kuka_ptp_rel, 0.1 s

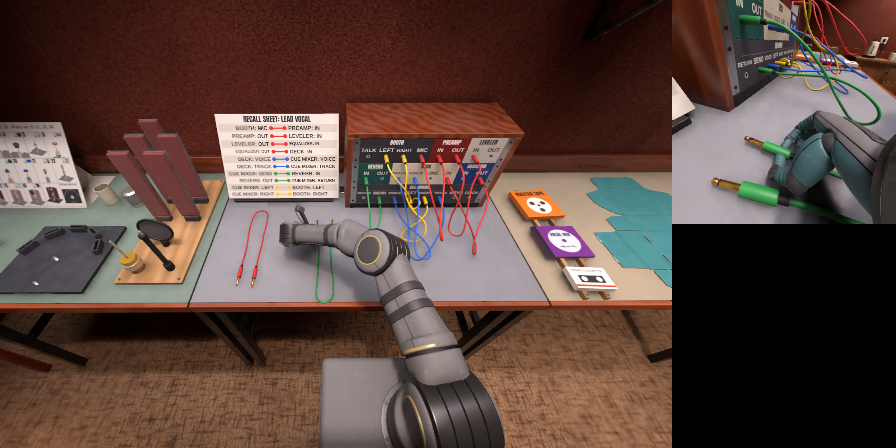R joints -10 80 45 62 77 -84 0, 607 171 -2, 63 -3 -78, -5 -100 0, 2, tips 15 28 90, 16 47 91, 5 37 57. Torso joints 561. Base. Head 0 49. Camera 18 159 711, 66 0 -75, 0 -100 0

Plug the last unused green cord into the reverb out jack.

GRIP(0.0)
